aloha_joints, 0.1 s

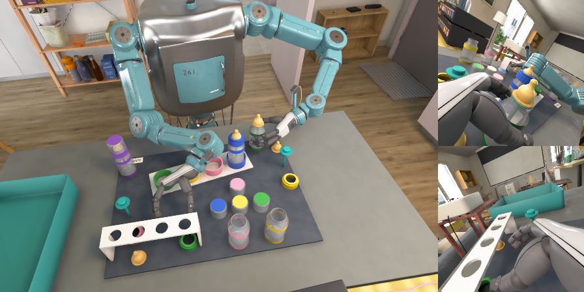R joints 52 2 -46 76 -38 -105 152, 653 -193 76, 84 -21 -50, -25 -97 0, 72, tips 15 3 124, 21 90 125, 4 90 125. L joints 62 66 -79 106 159 -34 -25, 423 136 88, -42 -84 -34, -90 44 0, 77, tips 16 0 124, 21 -93 125, 4 -93 125. Torso joints 236. Base. Camera 1061 -136 734, -68 14 -72, 25 97 -5
[1.075, 1.159, -1.386, 1.855, 2.769, -0.588, -0.430, 0.81, 0.016, 0.000, 0.124, 0.021, -0.093, 0.125, 0.004, -0.093, 0.125, 0.911, 0.043, -0.805, 1.321, -0.659, -1.827, 2.658, 0.75, 0.015, 0.003, 0.124, 0.021, 0.090, 0.125, 0.004, 0.090, 0.125, 0.236, 0.000, 0.000, 0.000]

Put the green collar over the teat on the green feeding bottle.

[0.890, 1.080, -1.252, 1.809, 2.830, -0.622, -0.496, 0.81, 0.016, 0.000, 0.124, 0.021, -0.093, 0.125, 0.004, -0.093, 0.125, 0.912, 0.043, -0.805, 1.319, -0.659, -1.827, 2.658, 0.75, 0.015, 0.004, 0.124, 0.021, 0.091, 0.125, 0.004, 0.091, 0.125, 0.236, 0.000, 0.000, 0.000]
